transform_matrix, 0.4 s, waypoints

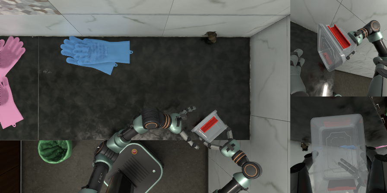R 648 41 172, 6 81 -58, -100 7 0, 109, tips 0 -62 147, 12 62 147, -12 66 148. L 598 131 239, 48 -78 -40, -62 -62 47, 126, tips 0 92 134, 12 -91 135, -12 -91 135. Camera 524 397 1198, 1 -1 -100, 71 -71 1
right matrix: -0.041 -0.998 0.055 0.648 -0.583 0.069 0.810 0.041 -0.812 0.001 -0.584 0.172; gripper: 0.109; thumb: 0.000 -0.062 0.147; index: 0.012 0.062 0.147; middle: -0.012 0.066 0.148
left matrix: 0.616 -0.624 0.481 0.598 -0.023 -0.624 -0.781 0.131 0.788 0.470 -0.399 0.239; gripper: 0.126; thumb: 0.000 0.092 0.134; index: 0.012 -0.091 0.135; middle: -0.012 -0.091 0.135

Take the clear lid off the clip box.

right matrix: -0.028 -0.998 0.049 0.620 -0.441 0.056 0.896 0.036 -0.897 0.003 -0.442 0.172; gripper: 0.095; thumb: 0.000 -0.040 0.148; index: 0.012 0.041 0.149; middle: -0.012 0.057 0.150
left matrix: 0.386 -0.870 0.307 0.595 -0.071 -0.360 -0.930 0.142 0.920 0.338 -0.201 0.219; thumb: 0.000 0.093 0.134
